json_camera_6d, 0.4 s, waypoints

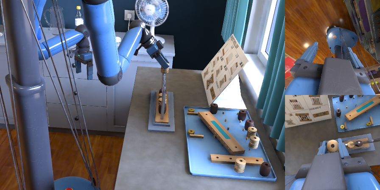R 112 -149 1599, 61 72 33, -6 46 -88, 37. L -305 -111 1726, -4 88 47, 68 37 -64, 94. Base. Camera 832, 4 -88 -47
{"right": {"position": [0.112, -0.149, 1.599], "rotation": [0.793, -0.515, -0.327, -0.065, 0.462, -0.885], "gripper": 0.037}, "left": {"position": [-0.305, -0.111, 1.726], "rotation": [0.733, -0.291, 0.615, 0.679, 0.367, -0.636], "gripper": 0.094}, "base": [0.000, 0.000, 0.000]}

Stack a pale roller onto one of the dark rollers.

{"right": {"position": [0.109, -0.092, 1.629], "rotation": [0.795, -0.509, -0.330, -0.065, 0.468, -0.881], "gripper": 0.000}, "left": {"position": [-0.305, -0.111, 1.725], "rotation": [0.733, -0.291, 0.615, 0.679, 0.367, -0.636], "gripper": 0.094}, "base": [0.000, 0.000, 0.000]}
